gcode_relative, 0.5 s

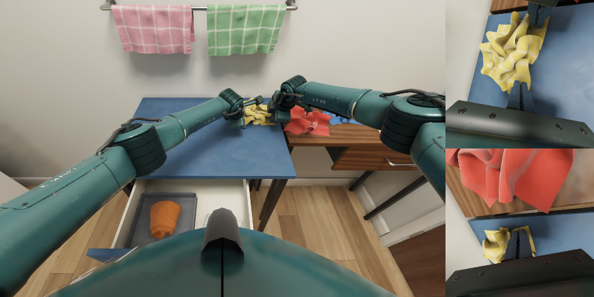R 696 -204 192, 43 4 -90, -90 1 -43, 3. L 686 -73 194, 57 -25 -79, -82 -8 -56, 3. Base. Head 0 48. Camera 107 0 668, 67 0 -74, 0 -100 0

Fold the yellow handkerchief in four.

T1 G91 G1 X-11.6 Y1.2 Z-1.2 A0.0 B0.0 C0.0 S6.7
T2 G91 G1 X-10.0 Y2.7 Z-1.1 A0.0 B0.0 C0.0 S6.6
